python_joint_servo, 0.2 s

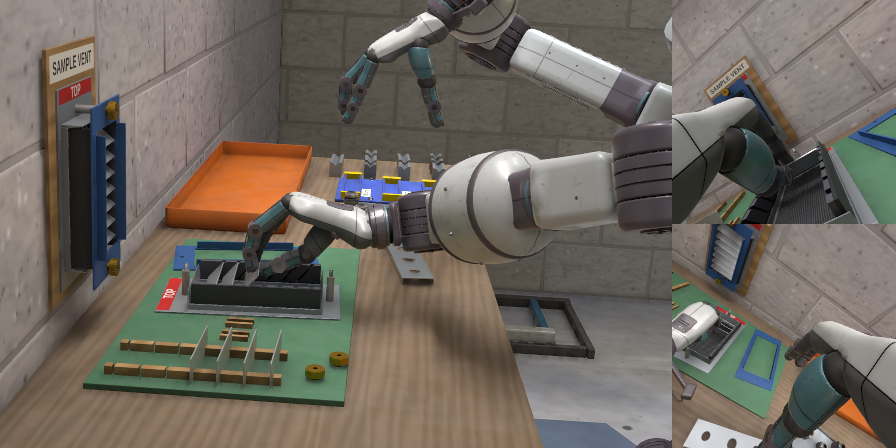R joints 146 34 -79 111 77 -96 75, 700 -16 259, 0 0 -100, 100 0 0, 119, tips 21 -14 152, 30 130 154, 6 130 155. L joints -35 130 58 116 3 -65 109, 886 204 66, 70 5 -71, -71 -4 -70, 0, tips 21 -48 152, 29 -66 155, 6 -66 154. Torso joints 267. Base. Camera 757 1595 512, 1 -96 -26, -100 -3 5
right.servo_j([2.553, 0.601, -1.373, 1.946, 1.344, -1.681, 1.307])
right.gripper.move(0.119)
right.move_thumb(0.021, -0.014, 0.152)
right.move_index(0.030, 0.130, 0.154)
right.move_middle(0.006, 0.130, 0.155)
left.servo_j([-0.614, 2.274, 1.017, 2.022, 0.052, -1.133, 1.895])
left.gripper.move(0.000)
left.move_thumb(0.021, -0.048, 0.152)
left.move_index(0.029, -0.066, 0.155)
left.move_middle(0.006, -0.066, 0.154)
torso.move(0.267)
base.move(0.000, 0.000, 0.000)

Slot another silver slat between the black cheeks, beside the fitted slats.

left.servo_j([-0.622, 2.274, 1.017, 2.013, 0.038, -1.123, 1.905])
left.move_thumb(0.022, -0.058, 0.149)
left.move_index(0.029, -0.060, 0.152)
left.move_middle(0.007, -0.062, 0.153)
